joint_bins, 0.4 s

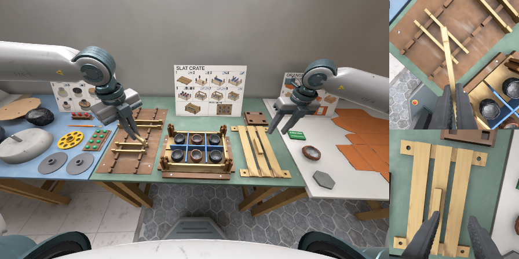R joints 89 66 -85 118 -88 94 -126, 511 -370 139, 0 0 -100, -3 -100 0, 50. L joints 116 51 -108 132 -76 81 -51, 447 231 189, -1 0 -100, 78 -62 0, 7. Torso joints 683. Base. Head 0 49. Camera 133 -1 581, 66 0 -75, 0 -100 0

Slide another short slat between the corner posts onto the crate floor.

128 128 128 128 128 128 128 99 122 111 135 124 127 125 85 0 128 128 128 128 128 128
